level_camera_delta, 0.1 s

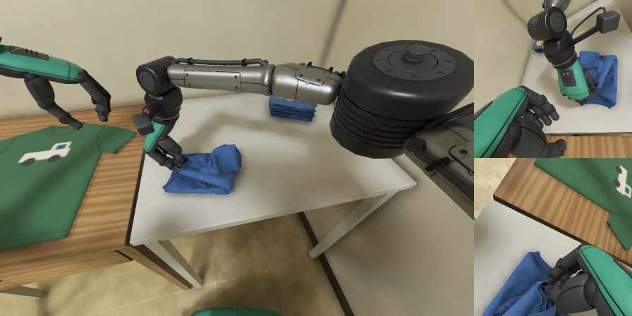R -149 355 303, 41 91 -2, -91 41 1, 0, tips 15 44 122, 22 56 126, 4 52 124, -13 49 122, -28 51 109. L -298 213 302, 0 100 0, -78 0 -62, 29, tips 15 -25 124, 21 -69 126, 4 -69 126, -13 -70 121, -28 -71 110. Base. Head 0 34. Camera 405, 0 74 67, 100 0 0

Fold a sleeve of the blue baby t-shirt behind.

R504490500500500502500t502515493i498486495m500497499r500500500l500500500 L500500500500500500499t500500500i500500500m500500500r500500500l500500500 B500500500
